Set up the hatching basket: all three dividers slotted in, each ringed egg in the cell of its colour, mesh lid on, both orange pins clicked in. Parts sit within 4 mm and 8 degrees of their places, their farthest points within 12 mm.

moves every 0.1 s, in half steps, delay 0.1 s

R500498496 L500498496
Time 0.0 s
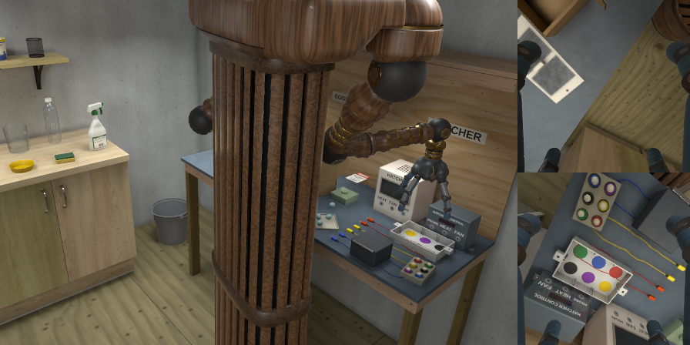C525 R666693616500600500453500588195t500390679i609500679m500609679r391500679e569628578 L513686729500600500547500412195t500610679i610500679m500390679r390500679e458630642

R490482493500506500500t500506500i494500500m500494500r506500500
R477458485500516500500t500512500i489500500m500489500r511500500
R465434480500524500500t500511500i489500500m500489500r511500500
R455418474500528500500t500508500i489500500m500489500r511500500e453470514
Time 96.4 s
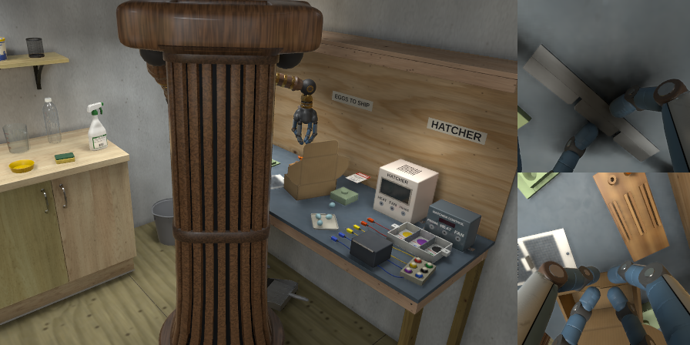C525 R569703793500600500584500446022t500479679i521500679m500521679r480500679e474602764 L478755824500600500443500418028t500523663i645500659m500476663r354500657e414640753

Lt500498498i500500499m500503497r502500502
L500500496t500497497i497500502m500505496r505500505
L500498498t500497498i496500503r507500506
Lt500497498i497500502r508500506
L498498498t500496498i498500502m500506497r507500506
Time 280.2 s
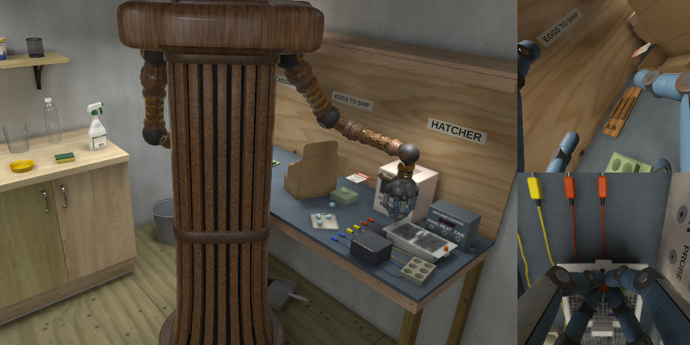C525 R659733658499600500600501492010t500486678i514500679m500515680r485500679e587650732 L504705800600500495495499400109t500565679i610500679m500436679r371500671e394671712

hold
hold
L496498496
hold
hold
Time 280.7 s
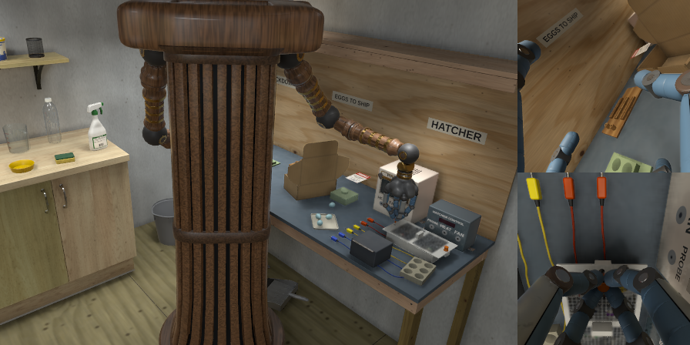C525 R659733659500600500600500492010t500486678i514500679m500515680r485500679e587650732 L504705799600500495495499400109t500565679i610500679m500436679r371500671e394671712

hold
R496500500 L498498498
R496504500
R496508500
R496508498
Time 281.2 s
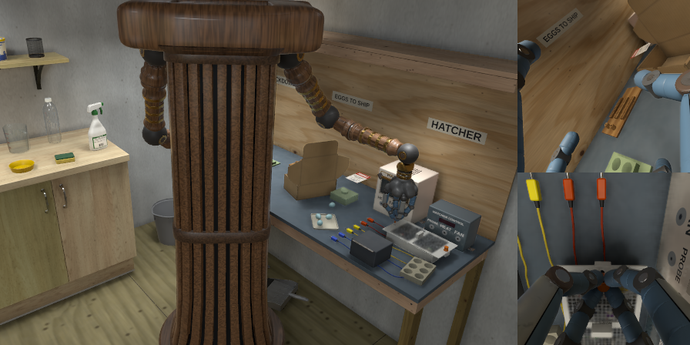C525 R659734659500600500600500492010t500486678i514500679m500515680r485500679e586650732 L504705799600500495495499400109t500565679i610500679m500436679r371500671e394671712

R498508498
R498508498
R498506498
R498508498t499514492i481501489
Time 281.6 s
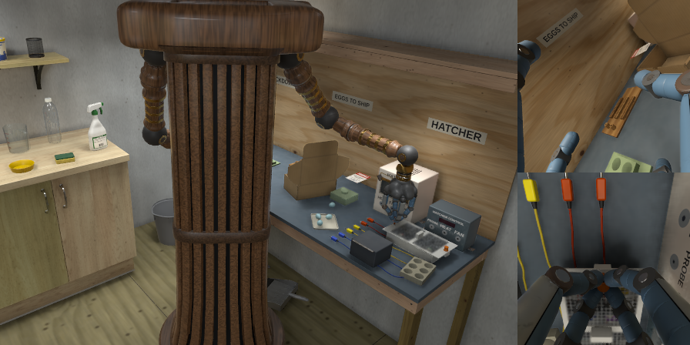C525 R659736659500600500600500492009t500486678i514500678m500515680r485500679e586651732 L504705799600500495495499400109t500565679i610500679m500436679r371500671e394671712

R500512500t499514492
R500498498t499514492m497476485
R498498498t499514491
hold
